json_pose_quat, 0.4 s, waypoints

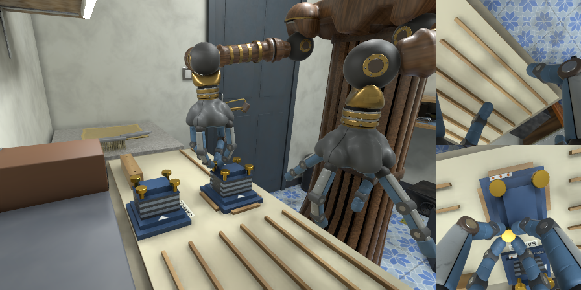R 663 83 127, -8 6 -100, 80 60 -2, 20, tips 0 -20 177, 20 0 178, 1 19 177, -19 0 176. L 531 409 114, 0 0 -100, -100 -6 0, 88, tips 0 54 179, 146 0 158, 0 -54 179, -146 0 157. Camera 951 688 391, -42 -85 -31, -90 44 2
{"right": {"position": [0.663, 0.083, 0.127], "rotation": [0.048, -0.446, -0.894, -0.012], "gripper": 0.020, "thumb": [0.000, -0.020, 0.177], "index": [0.020, 0.000, 0.178], "middle": [0.001, 0.019, 0.177], "ring": [-0.019, 0.000, 0.176]}, "left": {"position": [0.531, 0.409, 0.114], "rotation": [0.002, 0.727, -0.686, 0.002], "gripper": 0.088, "thumb": [0.000, 0.054, 0.179], "index": [0.146, 0.000, 0.158], "middle": [0.000, -0.054, 0.179], "ring": [-0.146, 0.000, 0.157]}}

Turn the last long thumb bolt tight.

{"right": {"position": [0.663, 0.082, 0.127], "rotation": [0.053, -0.748, -0.661, 0.004], "gripper": 0.005, "thumb": [0.000, -0.014, 0.173], "index": [0.009, 0.000, 0.171], "middle": [0.000, 0.008, 0.172], "ring": [-0.011, -0.003, 0.173]}, "left": {"position": [0.531, 0.409, 0.115], "thumb": [0.000, 0.055, 0.179], "index": [0.146, 0.000, 0.157], "ring": [-0.146, 0.000, 0.158]}}
